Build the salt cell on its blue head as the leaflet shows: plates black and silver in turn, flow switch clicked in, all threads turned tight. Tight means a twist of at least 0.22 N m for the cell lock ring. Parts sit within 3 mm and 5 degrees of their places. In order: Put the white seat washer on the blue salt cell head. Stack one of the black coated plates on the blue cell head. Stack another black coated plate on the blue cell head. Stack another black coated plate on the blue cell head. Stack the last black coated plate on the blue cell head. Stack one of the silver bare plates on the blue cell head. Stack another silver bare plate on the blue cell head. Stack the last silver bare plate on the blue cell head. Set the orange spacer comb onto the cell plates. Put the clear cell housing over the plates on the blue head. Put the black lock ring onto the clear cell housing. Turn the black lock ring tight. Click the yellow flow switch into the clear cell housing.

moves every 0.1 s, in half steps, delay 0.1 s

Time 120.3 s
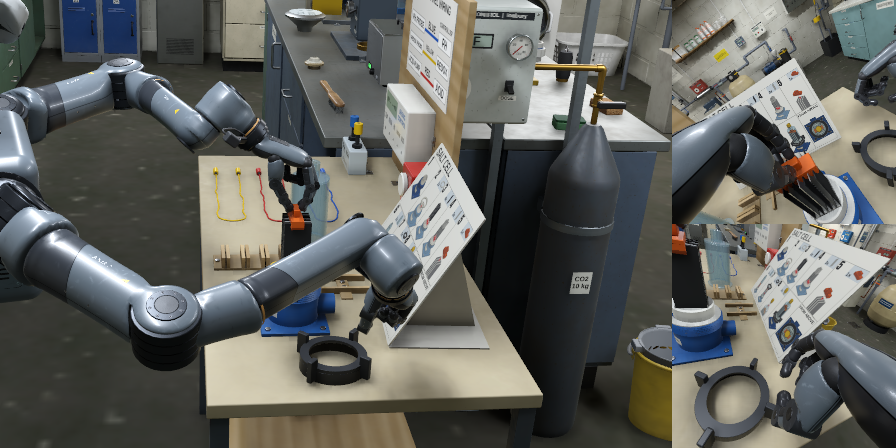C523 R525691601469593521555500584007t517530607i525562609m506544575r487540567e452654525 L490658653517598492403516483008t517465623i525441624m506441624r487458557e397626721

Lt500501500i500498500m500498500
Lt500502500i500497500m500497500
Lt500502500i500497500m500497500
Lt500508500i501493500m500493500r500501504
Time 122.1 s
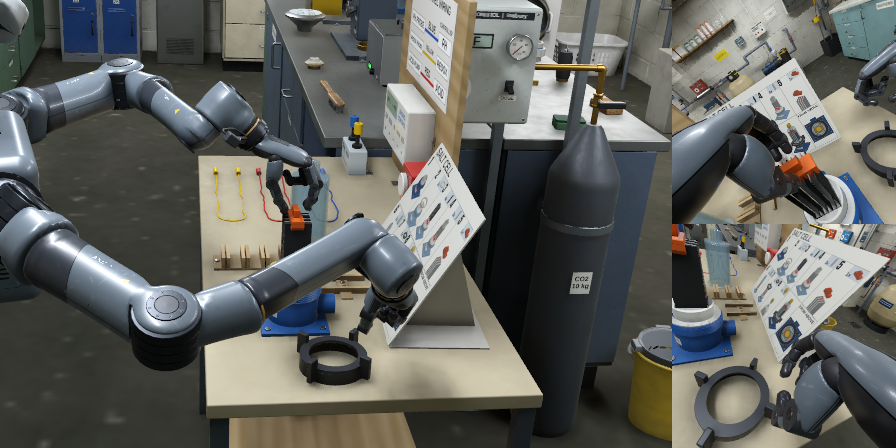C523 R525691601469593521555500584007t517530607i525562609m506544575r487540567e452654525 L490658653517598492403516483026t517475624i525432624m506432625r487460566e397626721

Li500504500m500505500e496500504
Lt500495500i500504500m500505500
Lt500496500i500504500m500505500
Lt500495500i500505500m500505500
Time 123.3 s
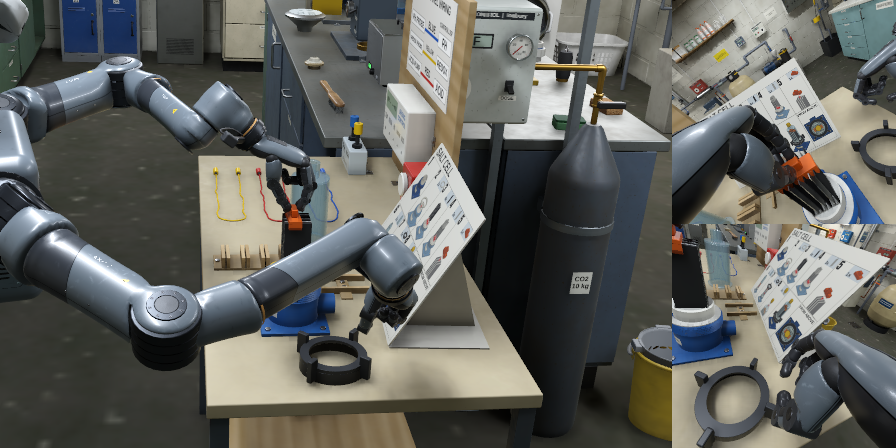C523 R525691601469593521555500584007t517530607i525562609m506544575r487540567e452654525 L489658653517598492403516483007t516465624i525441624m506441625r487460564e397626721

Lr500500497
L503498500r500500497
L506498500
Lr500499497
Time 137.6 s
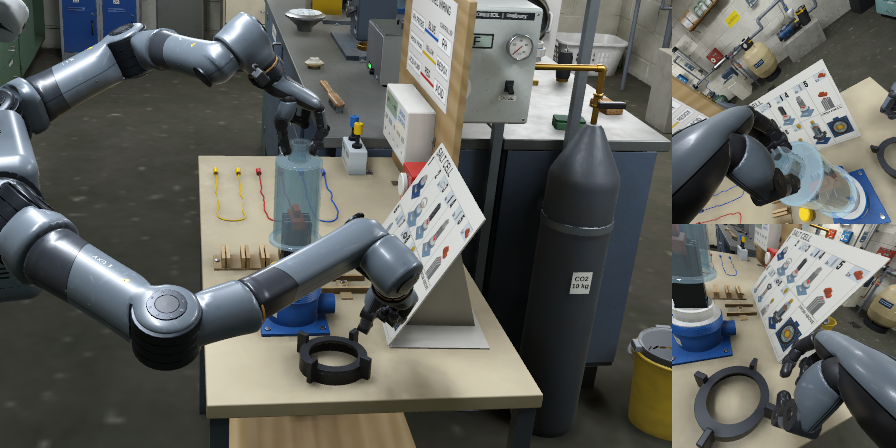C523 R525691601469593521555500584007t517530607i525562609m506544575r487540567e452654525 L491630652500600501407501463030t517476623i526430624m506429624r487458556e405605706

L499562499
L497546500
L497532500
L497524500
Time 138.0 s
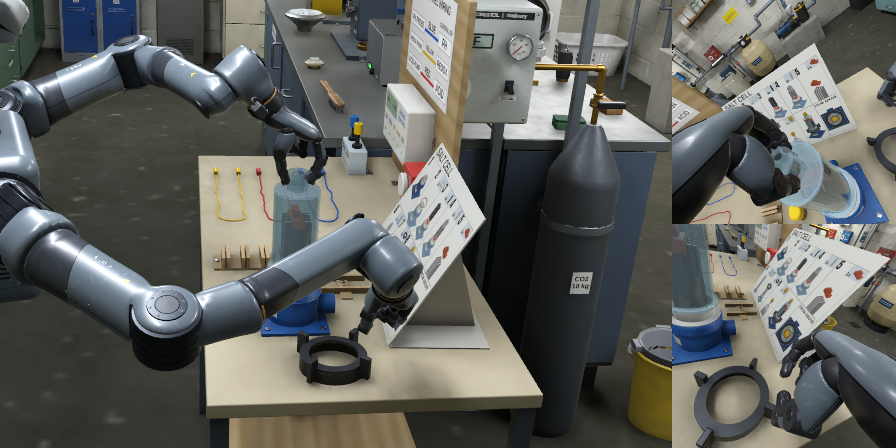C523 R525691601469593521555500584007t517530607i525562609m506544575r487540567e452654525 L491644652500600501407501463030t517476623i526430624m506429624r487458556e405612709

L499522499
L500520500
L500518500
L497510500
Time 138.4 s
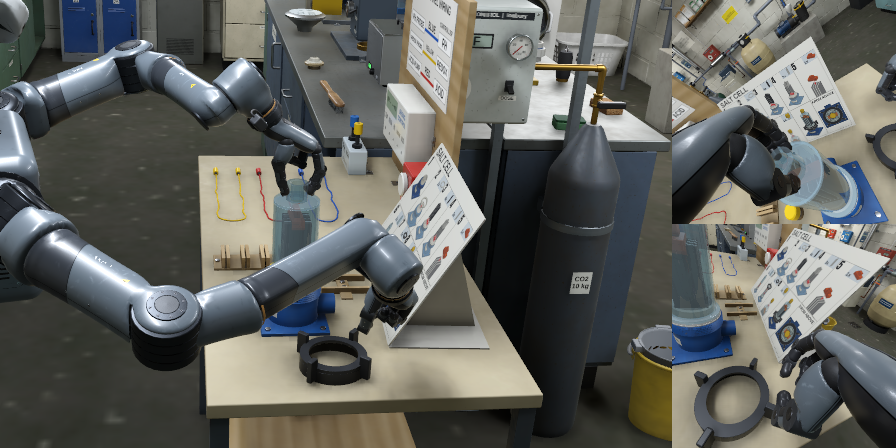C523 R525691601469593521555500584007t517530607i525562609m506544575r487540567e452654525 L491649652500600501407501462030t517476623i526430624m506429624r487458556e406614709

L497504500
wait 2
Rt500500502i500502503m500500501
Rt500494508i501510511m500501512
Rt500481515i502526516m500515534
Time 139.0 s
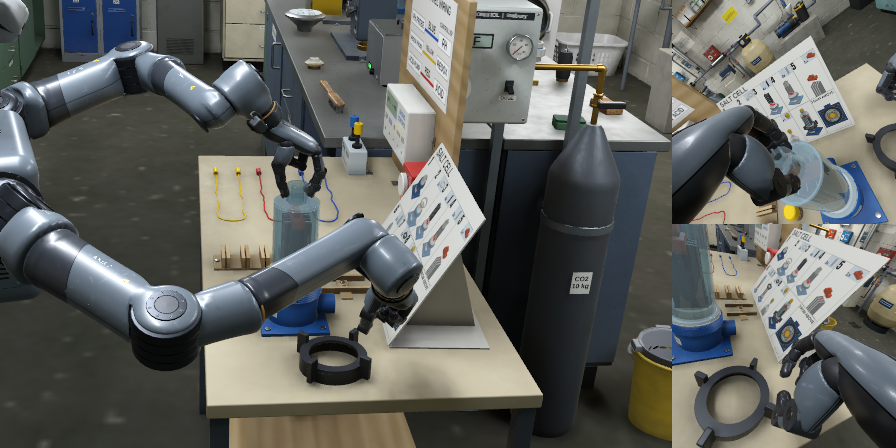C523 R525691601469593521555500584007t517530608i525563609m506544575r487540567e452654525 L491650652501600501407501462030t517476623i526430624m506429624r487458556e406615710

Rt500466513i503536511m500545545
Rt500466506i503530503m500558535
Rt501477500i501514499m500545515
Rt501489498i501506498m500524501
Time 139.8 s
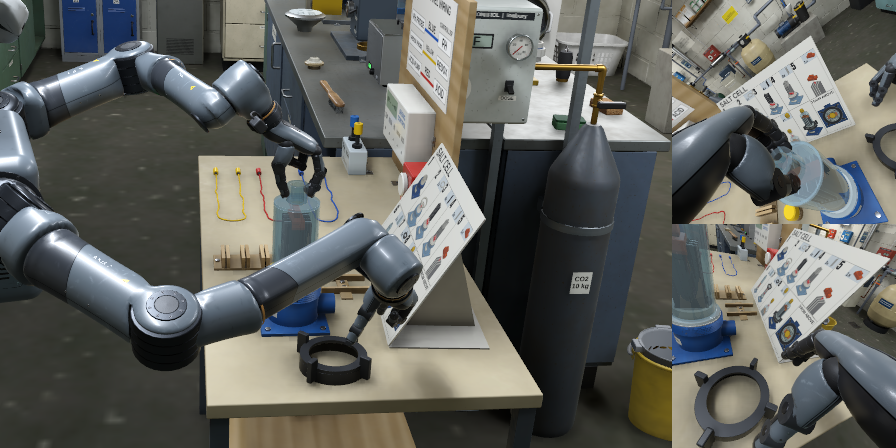C523 R525691601469593521555500584096t517487622i529603625m506607625r487540567e452654525 L491650652501600501407501462030t517476623i526430624m506429624r487458556e406615710

Ri499490500m500488500 L499496501i500499500m500499500
Rt500511501m500488500 Lt500501500i500499500m500498500
Ri499493499m500488500 Lt500501500i500498500m500498500
Ri499491500m500488500 Lt500502500i500498500m500498500
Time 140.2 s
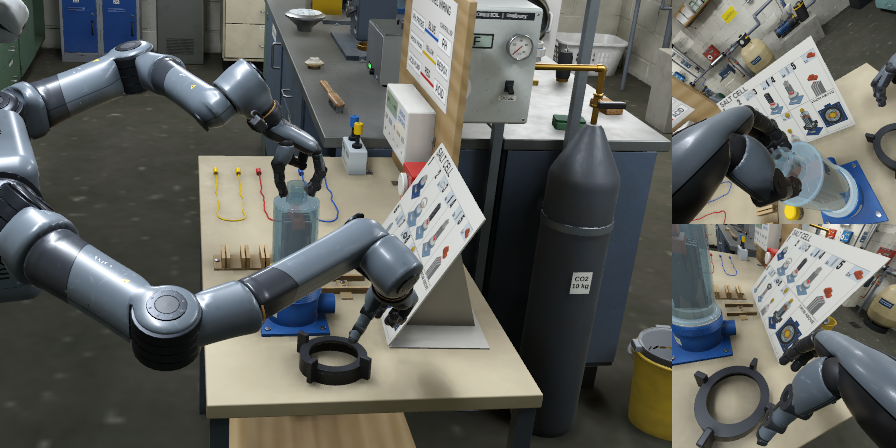C523 R525691601469593521555500584077t517498625i528591625m506593625r487540567e452654525 L491650652500600501407501463035t517479624i526428625m506427625r487458556e406615710

R500506500t499504499i499490500m500488500 L499484499t500509500i501491500m500492500r500501504e497486497
R500522500t499507499i499490500m500488500 L499462499t500508500i501489500m500492500r500501505
R500536500t500508499i499489499m500495499 L497444511500502500500t500505500i501493500m500495500r500501505
R500544500t500508500i499494500m500495500 L493438532500504500500i500499500m500500499r500501506
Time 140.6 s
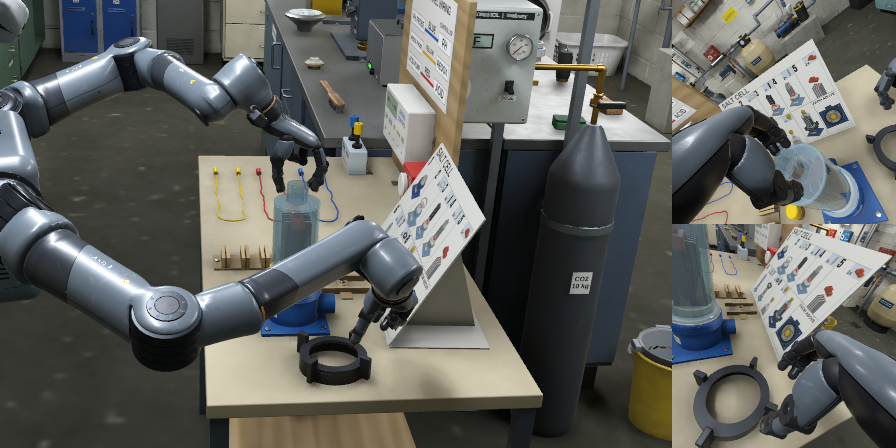C523 R525693601469593521555500584056t517506624i527580625m506577625r487540567e452655525 L490646652500600501407501463049t517486624i527420625m506420625r487459560e405612709

R500536500t500511500i500496500 L484468563500506500500i500503500r500501505
R499518501t500501500i500499500m500499500 L476520593499508501500r500500504
Rt500504499i500496499m500497499r500500499 L472558609499508501500r500500502e428534573
Rt500503500i500499500m500499500r500500501 L472568611499508501500e421528566
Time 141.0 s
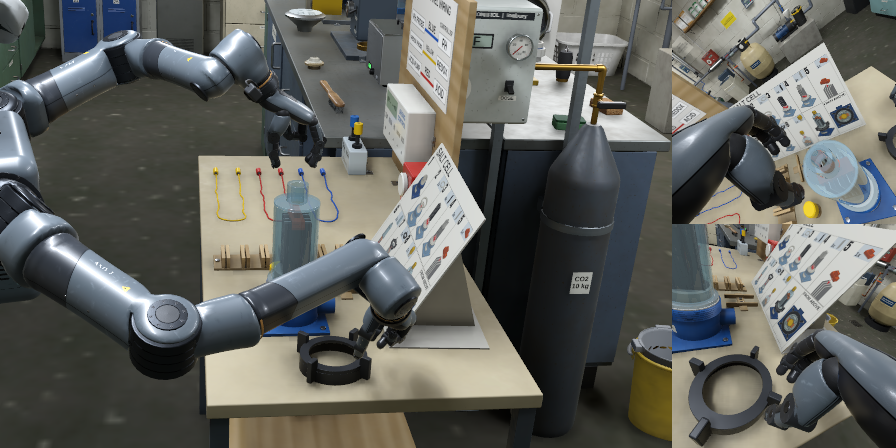C523 R525700601469593521555500584040t517516624i526573625m506573625r487540567e452658526 L487641664500600501406501467051t517487624i527420625m506420624r487460566e398612717

Rt500505500r500500501 L475560594499508501500
Rt500501500 L479546570
Rt500505499i500498499m500498499r500500498 L488530542500502500500
R500500497t500502500i500501500m500501500r500500499
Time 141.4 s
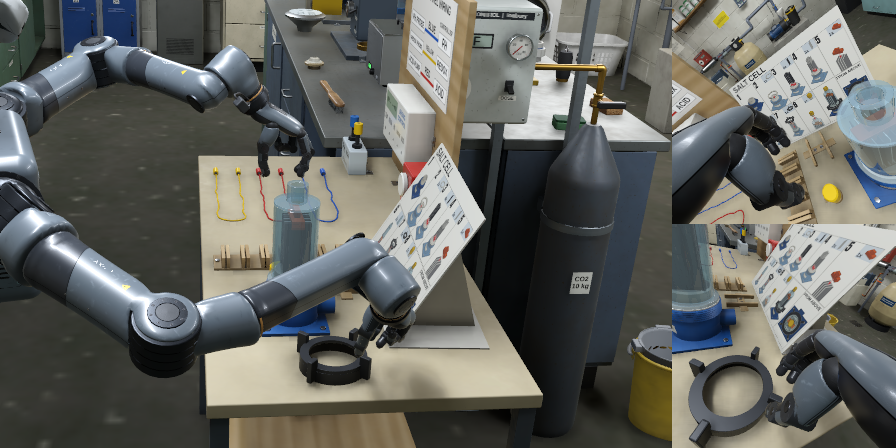C523 R525700602469593521555500584036t517519624i526572625m506572625r487540567e452658526 L482653684500600500404500471050t517487624i527420625m506420624r487460567e383618728

Rt500502500i500501500m500501500 L500502503
Rr500500501
L500500500
hold
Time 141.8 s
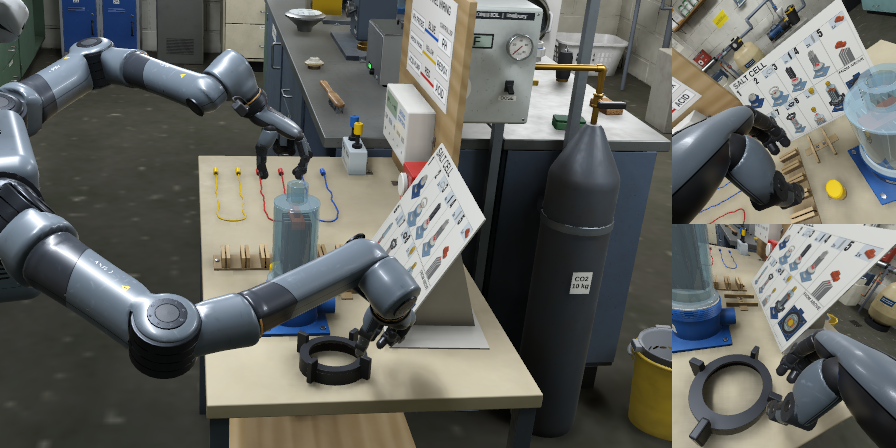C523 R525700601469593521555500584034t517521623i526572625m506572624r487540566e451658526 L482655686500600500404500472050t517487624i527420625m506420624r487460567e381619729

R500498503 L499500501
R499498504 L500500503
hold
hold
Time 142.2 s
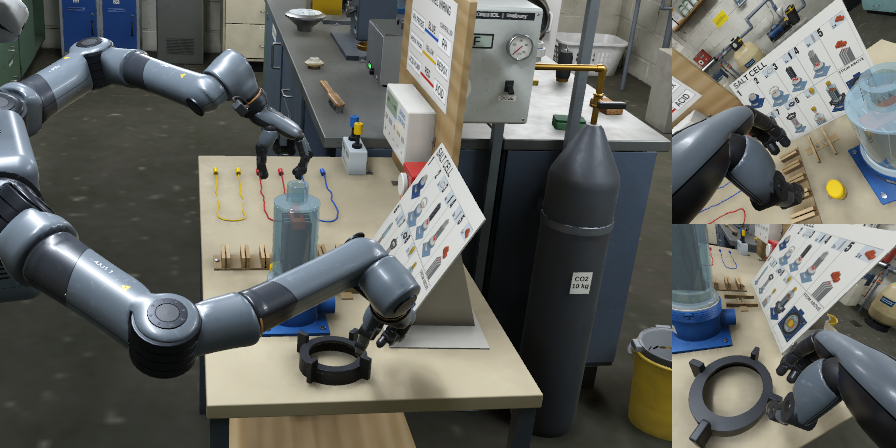C523 R525700602469593521555500584034t517521623i526572625m506572624r487540567e452658526 L482655687500600500404500472050t517487624i527420625m506420624r487460567e381619729

R500500500
hold
R500502500t500502500i500497500m500498500
R499516501t500505500i500495500m500495500
R497534503
R497542503t500504500i500495500m500495500
R499538501t500504500i500495500m500495500
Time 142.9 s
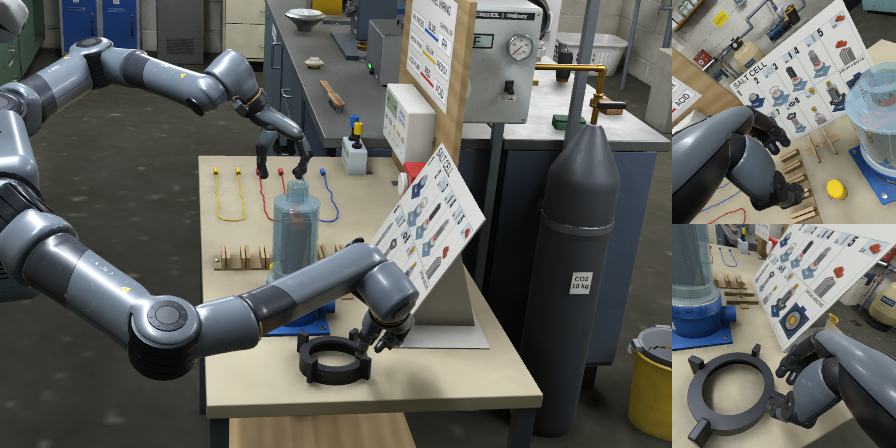C523 R525702602469593521555500584028t517524623i525568625m506569624r487540567e451659527 L482655687500600500404500472050t517487624i527420625m506420624r487460567e381619729

R499524501i500495500m500495500
Rt500503500i500495500m500495500
Rt500504500i500495500m500495500
Rt500504500i499494500m500495500
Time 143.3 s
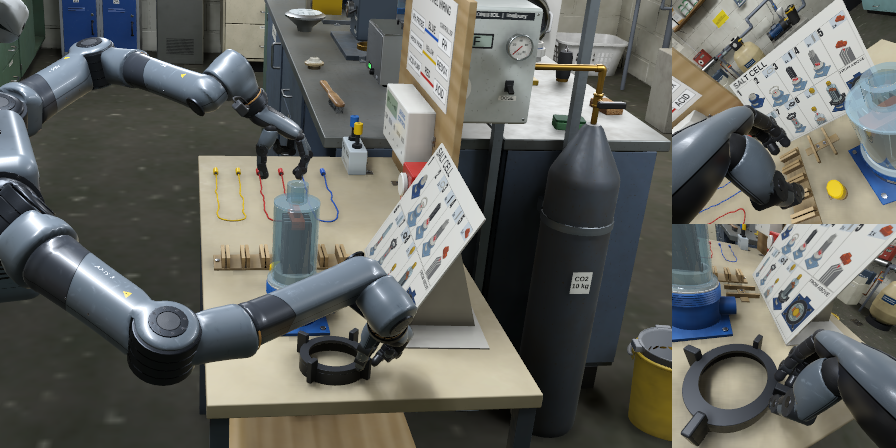C523 R525709602469593521555500584018t517529623i525563625m506563624r487540567e451662527 L482655687500600500404500472050t517487624i527420625m506420624r487460567e381619729

Rt500504500i499494500m500495500
Rt500499500i499493499m500495500
Ri499492499m500495500
Rm500495500
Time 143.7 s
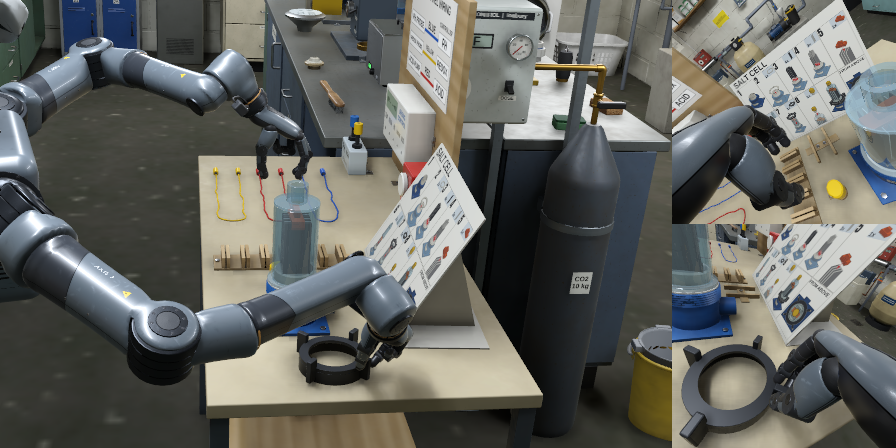C523 R525708602469593521555499583011t517531624i525559626m506557625r487540567e451662527 L482655687500600500404500472050t517487624i527420625m506420624r487460567e381619729

Rt501516496i499493497m500495497r500500499
Rt503531489i499488494m500490494r500500497
R499500499t505540481i499483491m500486490 L500500500
R500492500r500500497
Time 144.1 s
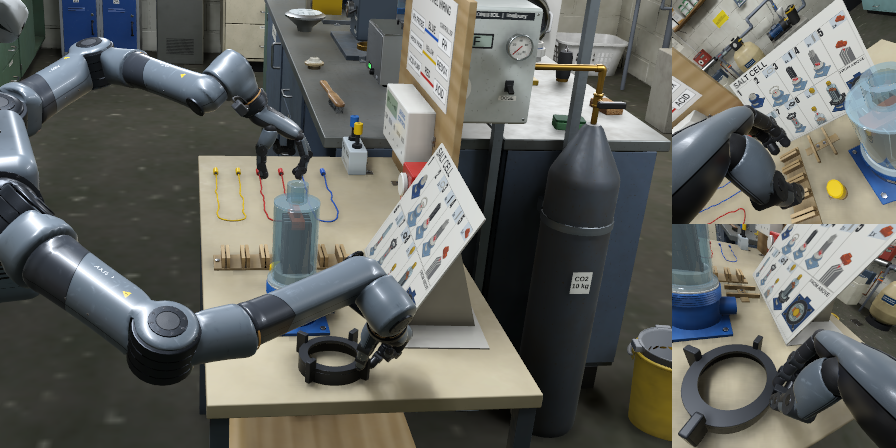C523 R525708602469593521555500584006t517531624i524553624m506553624r487540566e451662527 L482655687500600500404500472050t517487624i527420625m506420624r487460567e381619729

R500476500t505537482i498481491m500483490r500500497
R500448503500502500500r500500497
R499424504500504500500r500500497e504466487
R496404507501506501500
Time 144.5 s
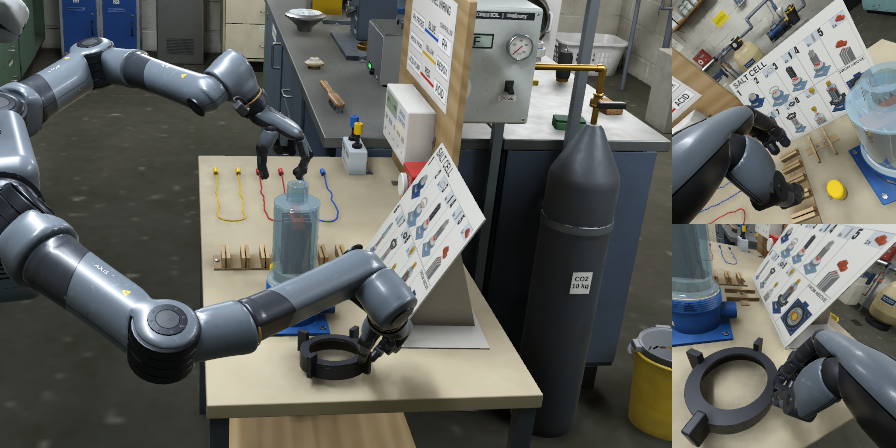C523 R525703602469593521555500583004t516534623i524554625m506554624r487540562e451660526 L482655687500600500404500472050t517487624i527420625m506420624r487460567e381619729

R494392508501506504500i498480490r500501497
R494388508501506504500
R494388511501506501500
R493388513501506501500r500501498
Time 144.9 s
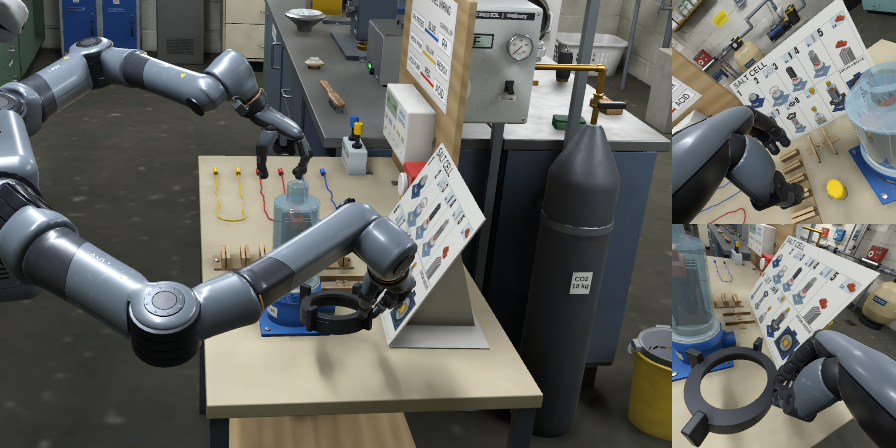C523 R524682604469592523559500581004t516534623i524554625m506554624r487541558e452651524 L482655687500600500404500472050t517487624i527420625m506420624r487460567e381619729

R491388511501506501500
R493390513503506503500e511456509
R491390517503506503500e511452511
R487392521501506501500
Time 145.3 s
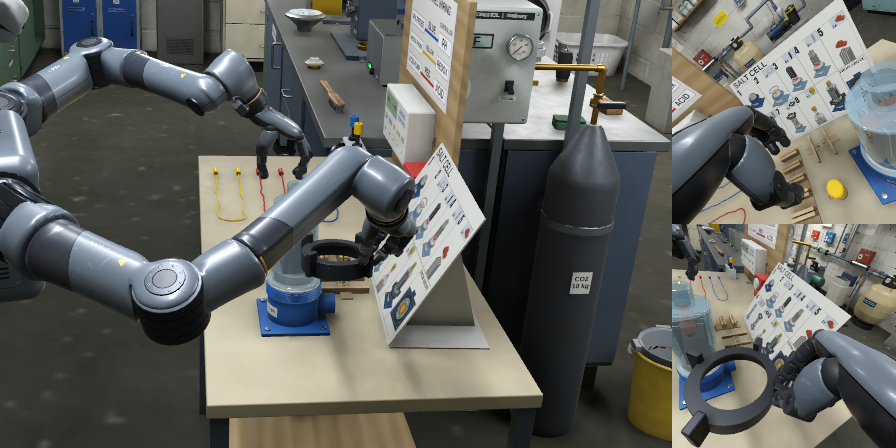C523 R522658607469592525563500578004t516534623i524554625m506554624r487542556e454643525 L482655687500600500404500472050t517487624i527420625m506420624r487460567e381619729

R483394528501506501500
R475402541503508503500
R470414555503508503500
R460444573501506501500
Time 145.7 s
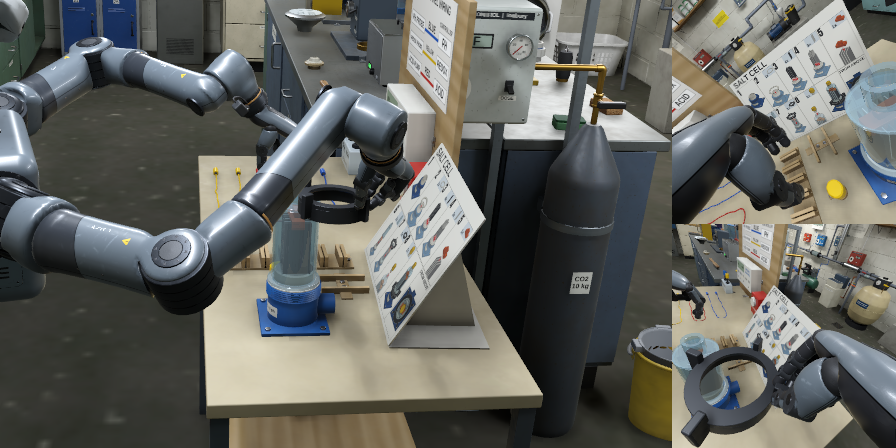C523 R519636613469591528567500575004t516534623i524554625m506554624r487542556e457634530 L482655687500600500404500472050t517487624i527420625m506420624r487460567e381618729

R451472587501506501500
R449490589501506501500
R454498581503506500500
R464516563e505502514
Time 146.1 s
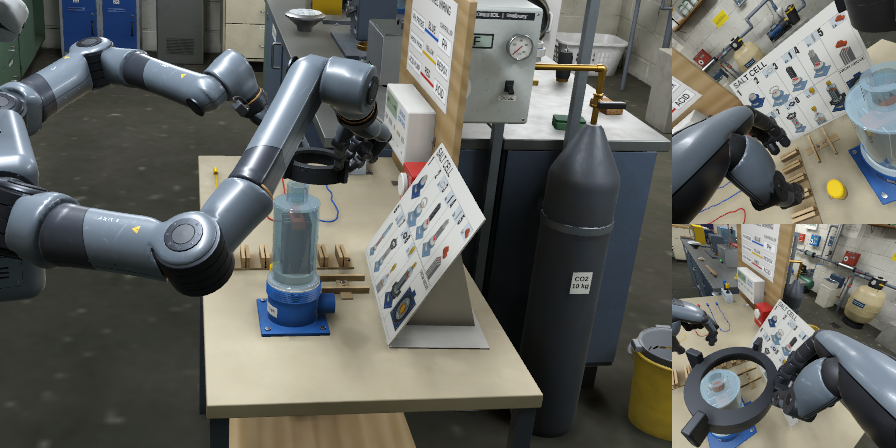C523 R509628630469590530570500571004t516534623i524554625m506554624r487542556e460632536 L482655687500600500404500472050t517487624i527420625m506420624r487460567e381618729

R474528545501502501500e501506504
R487536524e500516500
R494534508 L500500497
R499518501
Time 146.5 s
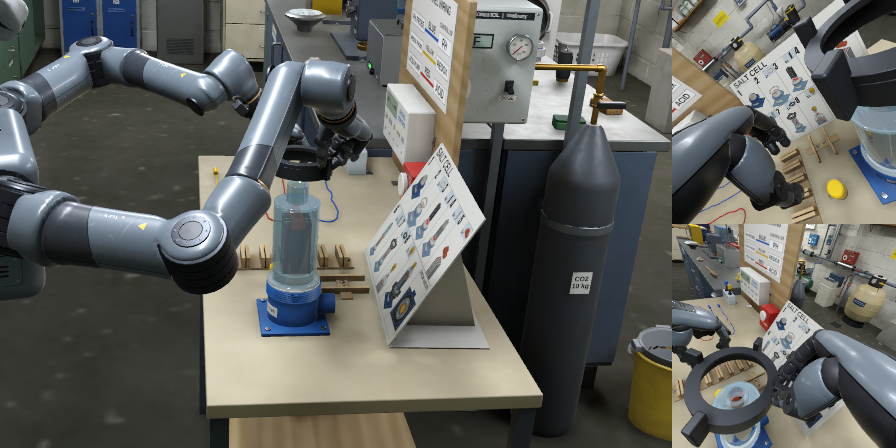C523 R503633641469590531571500570004t516534623i524554625m506554624r487542556e461633539 L482655687500600500404500472050t517487624i527420625m506420624r487460567e381618729

hold
L499500501
hold
R500500500 L499500501
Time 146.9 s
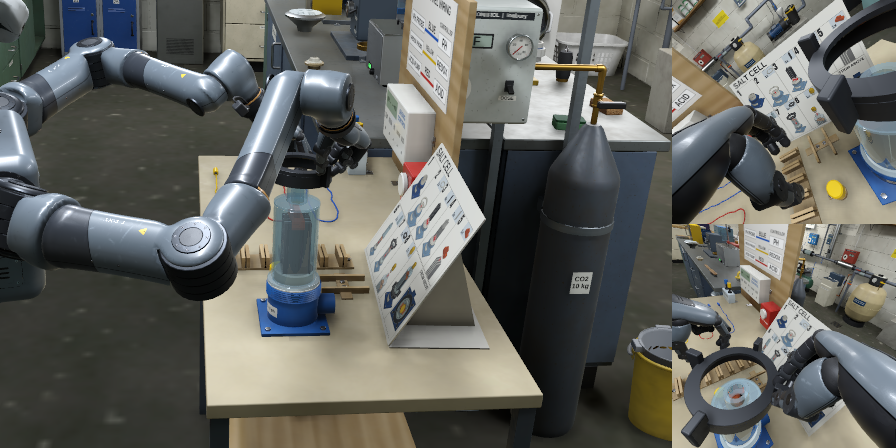C523 R503635641469590531571500570004t516534623i524554625m506554624r487542556e461634538 L482655687500600500404500472050t517487624i527420625m506420624r487460567e381619729

Rt506536482r500501500
hold
R500500497
hold
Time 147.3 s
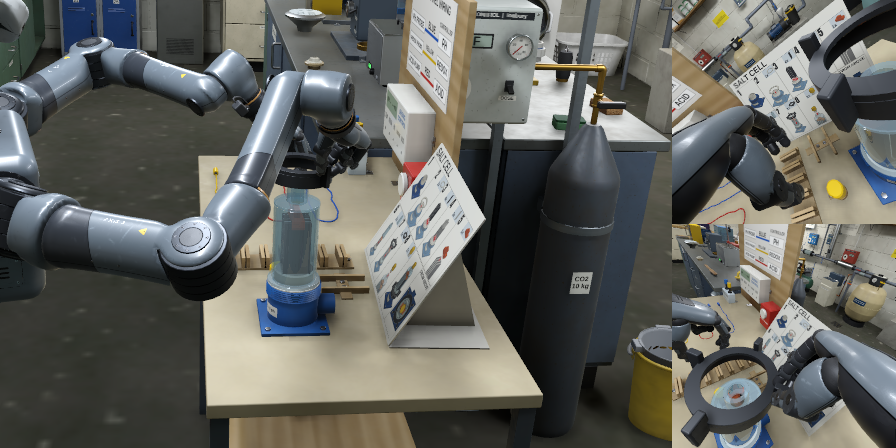C523 R503636641469590531571500570003t517534623i524554625m506554624r486543556e461634538 L482655687500600500404500472050t517487624i527420625m506420624r487460567e381619729

hold
hold
R496518501503502497500
R494536503506502494500
R496550501504500496500
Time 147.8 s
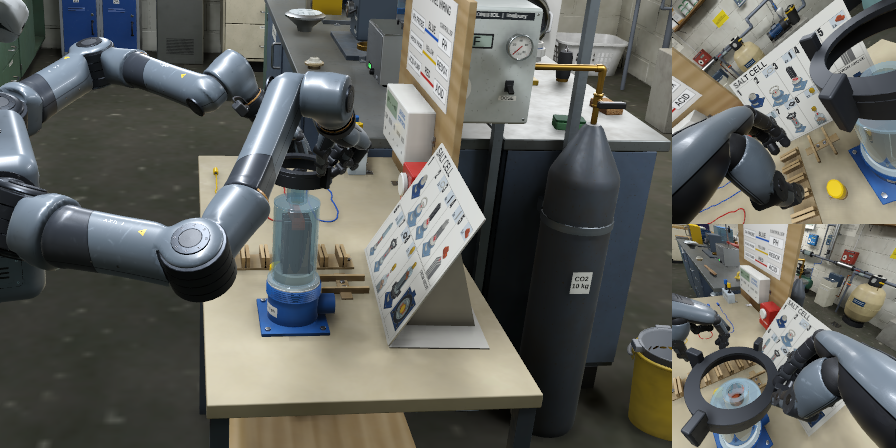C523 R503637641470590532572499570003t517534623i524554625m506554624r486543556e461635537 L482655687500600500404500472050t517487624i527420625m506420624r487460567e381619729

R497550500
R499544501
R499536501
R500534500
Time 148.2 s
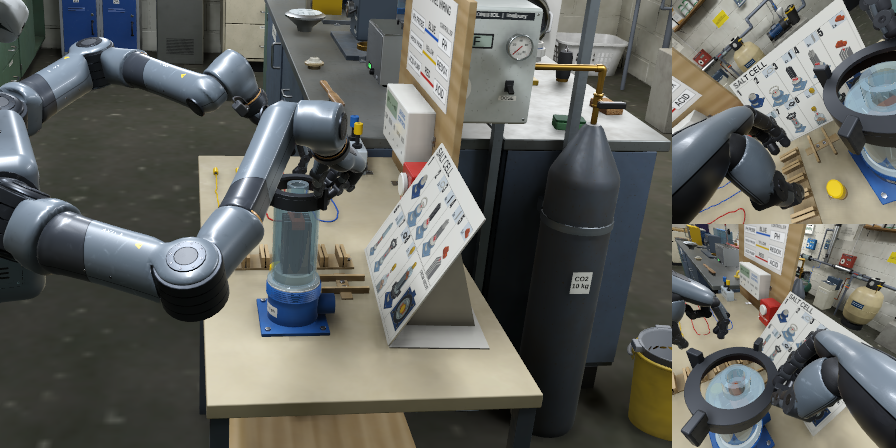C523 R502647641472590533572497570003t517534623i524554625m506554624r486543556e459641534 L482655687500600500404500472050t517487624i527420625m506420624r487460567e381619729

R499532499
R499532499
R500528500
R500518500
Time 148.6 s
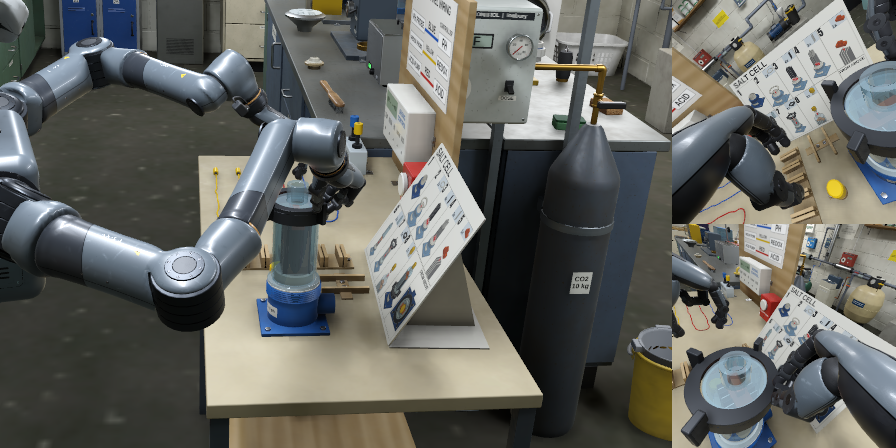C523 R502654641472590533572497570003t517534623i524554625m506554624r486543556e458644532 L482655687500600500404500472050t517487624i527420625m506420624r487460567e381619729

hold
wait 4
R499498499
hold
hold
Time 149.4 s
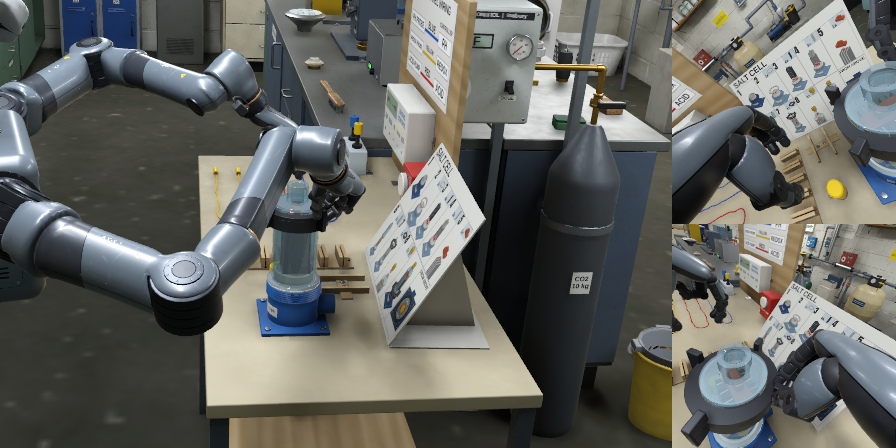C523 R502657641472590533572497570003t517534623i524554625m506554624r486543556e458645532 L482655687500600500404500472050t517487624i527420625m506420624r487460567e381619729

R500498500
hold
R500504500
R499534501
R499568501
R500588500e489532489
